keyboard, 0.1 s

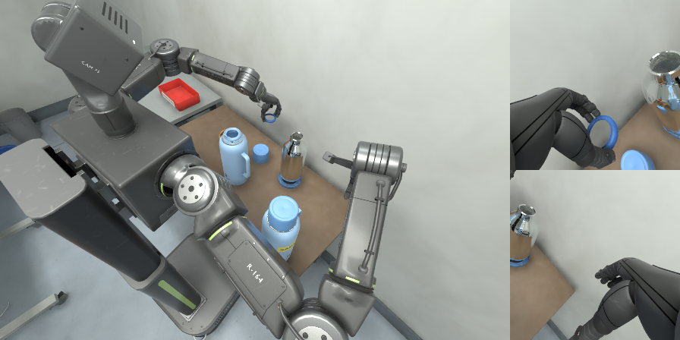R 255 472 336, 0 100 0, 61 0 79, 81, tips 13 -10 103, 18 89 104, 3 90 105, -11 90 102, -24 88 86. L 61 576 730, 0 100 0, -83 0 -56, 47, tips 13 -9 105, 20 -68 105, 5 -68 105, -8 -34 54, -18 -33 49. Base. Camera 872, 0 78 62, 100 0 0

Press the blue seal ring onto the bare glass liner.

L> d17 r7 s15 e1 x1
